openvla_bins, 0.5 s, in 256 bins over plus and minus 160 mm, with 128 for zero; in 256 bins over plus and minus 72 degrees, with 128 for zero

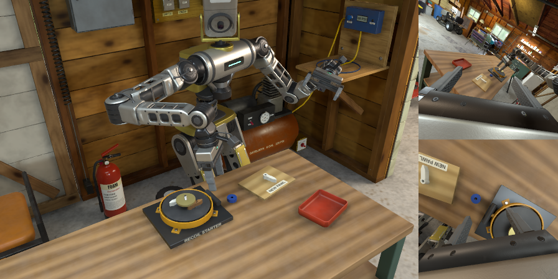R 21 118 1103, 20 88 43, -28 47 -84, 76. L 407 -182 1345, -45 51 -74, -86 -45 21, 110. Base. Camera 745, -4 -87 -49

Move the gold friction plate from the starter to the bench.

98 131 111 123 165 134 177 128 128 128 128 128 128 255 128 128 128
